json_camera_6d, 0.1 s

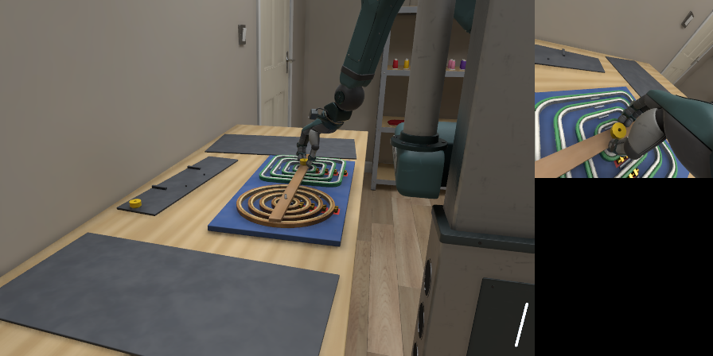R 111 -54 1177, -22 94 27, -35 -33 88, 34, tips 15 23 124, 21 70 125, 5 72 125. Base. Camera 400, 0 -94 -34
{"arm": {"position": [0.111, -0.054, 1.177], "rotation": [-0.912, -0.099, -0.398, -0.347, -0.329, 0.878], "gripper": 0.034, "thumb": [0.015, 0.023, 0.124], "index": [0.021, 0.070, 0.125], "middle": [0.005, 0.072, 0.125]}, "base": [0.000, 0.000, 0.000]}

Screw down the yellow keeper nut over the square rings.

{"arm": {"position": [0.110, -0.054, 1.177], "rotation": [-0.912, -0.099, -0.398, -0.347, -0.329, 0.878], "gripper": 0.036, "thumb": [0.015, 0.021, 0.124], "index": [0.021, 0.072, 0.125], "middle": [0.004, 0.075, 0.126]}, "base": [0.000, 0.000, -0.001]}
